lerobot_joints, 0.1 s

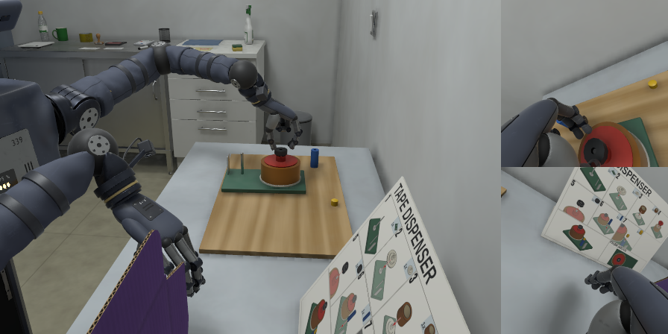R joints 78 27 -65 110 -131 102 -110, 539 -61 118, 0 0 -100, 100 0 0, 96, tips 15 -12 123, 21 106 124, 4 106 125, -13 107 122, -28 104 102. L joints -18 105 19 103 71 -69 65, 506 528 130, 0 0 -100, -76 -65 0, 35, tips 15 -22 124, 24 -71 125, 6 -72 125, -10 -41 65, -21 -39 59. Torso joints 555. Base. Camera 918 -535 556, -40 83 -40, 90 43 -1
{"right_j1.pos": 78.1, "right_j2.pos": 26.8, "right_j3.pos": -65.4, "right_j4.pos": 110.5, "right_j5.pos": -131.0, "right_j6.pos": 101.7, "right_j7.pos": -110.4, "right_grip.pos": 100, "right_thumb_x.pos": 14.9, "right_thumb_y.pos": -12.0, "right_thumb_z.pos": 123.1, "right_index_x.pos": 21.1, "right_index_y.pos": 105.6, "right_index_z.pos": 124.2, "right_middle_x.pos": 3.9, "right_middle_y.pos": 106.3, "right_middle_z.pos": 125.3, "right_ring_x.pos": -12.5, "right_ring_y.pos": 106.7, "right_ring_z.pos": 121.6, "right_little_x.pos": -28.2, "right_little_y.pos": 104.4, "right_little_z.pos": 102.2, "left_j1.pos": -17.7, "left_j2.pos": 104.6, "left_j3.pos": 18.7, "left_j4.pos": 102.7, "left_j5.pos": 70.6, "left_j6.pos": -69.1, "left_j7.pos": 64.8, "left_grip.pos": 36, "left_thumb_x.pos": 14.9, "left_thumb_y.pos": -22.0, "left_thumb_z.pos": 124.1, "left_index_x.pos": 23.5, "left_index_y.pos": -71.3, "left_index_z.pos": 125.0, "left_middle_x.pos": 6.1, "left_middle_y.pos": -72.2, "left_middle_z.pos": 124.6, "left_ring_x.pos": -9.9, "left_ring_y.pos": -40.5, "left_ring_z.pos": 65.4, "left_little_x.pos": -21.1, "left_little_y.pos": -39.2, "left_little_z.pos": 59.1, "t1.pos": 554.8, "forward.pos": 0.0, "left.pos": 0.0, "turn_left.pos": 0.0}

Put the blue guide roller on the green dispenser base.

{"right_j1.pos": 78.0, "right_j2.pos": 26.8, "right_j3.pos": -65.4, "right_j4.pos": 110.4, "right_j5.pos": -131.0, "right_j6.pos": 101.6, "right_j7.pos": -110.5, "right_grip.pos": 100, "right_thumb_x.pos": 14.9, "right_thumb_y.pos": -12.0, "right_thumb_z.pos": 123.1, "right_index_x.pos": 21.1, "right_index_y.pos": 105.6, "right_index_z.pos": 124.3, "right_middle_x.pos": 3.9, "right_middle_y.pos": 106.3, "right_middle_z.pos": 125.3, "right_ring_x.pos": -12.6, "right_ring_y.pos": 106.7, "right_ring_z.pos": 121.6, "right_little_x.pos": -28.2, "right_little_y.pos": 104.3, "right_little_z.pos": 102.2, "left_j1.pos": -20.1, "left_j2.pos": 108.1, "left_j3.pos": 19.9, "left_j4.pos": 95.9, "left_j5.pos": 73.9, "left_j6.pos": -68.6, "left_j7.pos": 64.2, "left_grip.pos": 38, "left_thumb_x.pos": 15.0, "left_thumb_y.pos": -21.2, "left_thumb_z.pos": 124.4, "left_index_x.pos": 23.5, "left_index_y.pos": -72.3, "left_index_z.pos": 125.0, "left_middle_x.pos": 6.1, "left_middle_y.pos": -73.1, "left_middle_z.pos": 125.1, "left_ring_x.pos": -10.0, "left_ring_y.pos": -40.6, "left_ring_z.pos": 65.8, "left_little_x.pos": -21.1, "left_little_y.pos": -39.2, "left_little_z.pos": 60.1, "t1.pos": 554.8, "forward.pos": 0.1, "left.pos": 0.0, "turn_left.pos": 0.0}
